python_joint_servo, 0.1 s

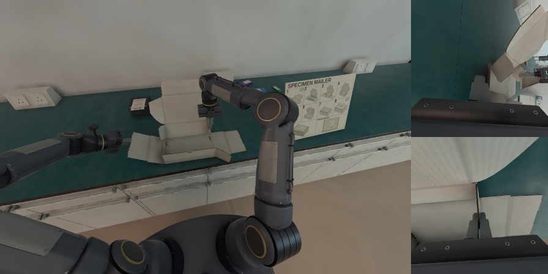R joints -4 47 17 60 -28 90 25, 555 -140 72, -16 0 -99, -3 -100 0, 2. L joints 39 27 23 96 34 49 -35, 533 237 63, 40 -71 -58, -2 -64 77, 0. Torso joints 412. Base. Camera 51 -14 573, 65 -13 -75, -20 -98 0
right.servo_j([-0.071, 0.814, 0.300, 1.055, -0.490, 1.579, 0.432])
right.gripper.move(0.002)
left.servo_j([0.676, 0.466, 0.395, 1.680, 0.595, 0.855, -0.605])
left.gripper.move(0.000)
torso.move(0.412)
base.move(0.000, 0.000, 0.000)

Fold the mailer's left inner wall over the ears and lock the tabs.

right.servo_j([-0.065, 0.679, 0.297, 1.297, -0.535, 1.345, 0.503])
right.gripper.move(0.000)
left.servo_j([0.615, 0.398, 0.401, 1.687, 0.589, 0.862, -0.509])
